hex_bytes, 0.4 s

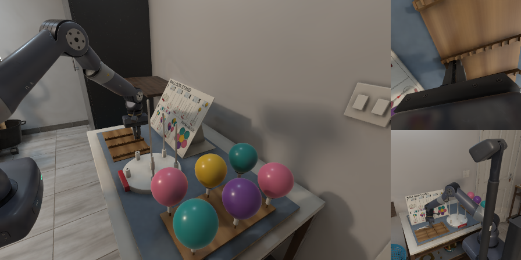R -273 472 833, 0 100 0, -85 0 -53, 6. Base. Camera 1340, 2 45 90, 100 -5 0

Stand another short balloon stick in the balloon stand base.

808807700800800800FFF800800800
